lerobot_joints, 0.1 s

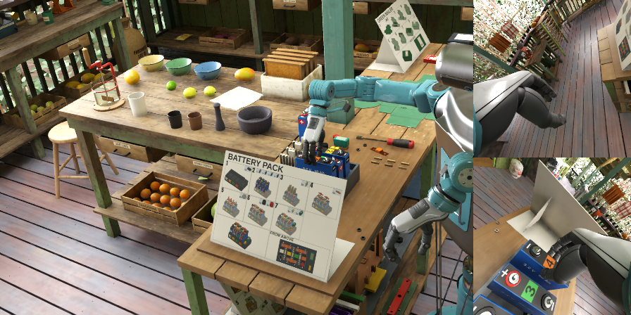R joints 80 58 -55 107 91 -75 -4, 502 -229 1055, -1 1 -100, 64 77 0, 30, tips 15 26 124, 21 71 125, 3 72 125. L joints 6 106 29 105 99 -76 24, 450 431 1195, 0 0 -100, -100 -1 0, 43, tips 15 -18 125, 21 -76 126, 5 -76 126. Torso joints 288. Base. Camera 826 1328 2036, -4 -86 -51, -99 12 -12
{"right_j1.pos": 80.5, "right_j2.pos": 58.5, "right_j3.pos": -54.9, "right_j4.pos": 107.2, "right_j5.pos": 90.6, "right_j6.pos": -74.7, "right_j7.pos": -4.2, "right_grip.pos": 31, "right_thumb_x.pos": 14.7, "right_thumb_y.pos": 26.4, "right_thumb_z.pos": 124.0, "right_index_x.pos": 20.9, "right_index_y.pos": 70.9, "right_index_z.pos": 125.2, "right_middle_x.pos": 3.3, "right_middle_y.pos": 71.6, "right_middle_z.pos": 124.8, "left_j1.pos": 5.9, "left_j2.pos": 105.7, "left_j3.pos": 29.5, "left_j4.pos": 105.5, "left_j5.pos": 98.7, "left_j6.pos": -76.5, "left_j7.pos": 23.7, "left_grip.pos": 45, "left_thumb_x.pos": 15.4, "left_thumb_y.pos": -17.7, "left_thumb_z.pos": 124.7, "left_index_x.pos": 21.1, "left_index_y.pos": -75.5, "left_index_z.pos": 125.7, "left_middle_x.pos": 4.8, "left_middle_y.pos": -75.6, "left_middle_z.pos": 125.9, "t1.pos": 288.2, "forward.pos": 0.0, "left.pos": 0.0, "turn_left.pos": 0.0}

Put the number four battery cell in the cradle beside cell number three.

{"right_j1.pos": 81.0, "right_j2.pos": 58.3, "right_j3.pos": -54.8, "right_j4.pos": 107.1, "right_j5.pos": 90.8, "right_j6.pos": -75.3, "right_j7.pos": -4.0, "right_grip.pos": 15, "right_thumb_x.pos": 17.2, "right_thumb_y.pos": 56.6, "right_thumb_z.pos": 112.0, "right_index_x.pos": 20.4, "right_index_y.pos": 49.2, "right_index_z.pos": 118.2, "right_middle_x.pos": 3.9, "right_middle_y.pos": 59.7, "right_middle_z.pos": 120.9, "left_j1.pos": 6.1, "left_j2.pos": 105.5, "left_j3.pos": 29.4, "left_j4.pos": 105.6, "left_j5.pos": 98.5, "left_j6.pos": -76.7, "left_j7.pos": 23.7, "left_grip.pos": 45, "left_thumb_x.pos": 15.3, "left_thumb_y.pos": -17.9, "left_thumb_z.pos": 124.8, "left_index_x.pos": 21.0, "left_index_y.pos": -75.6, "left_index_z.pos": 125.6, "left_middle_x.pos": 4.8, "left_middle_y.pos": -75.6, "left_middle_z.pos": 125.8, "t1.pos": 288.5, "forward.pos": -0.1, "left.pos": -0.1, "turn_left.pos": 0.0}
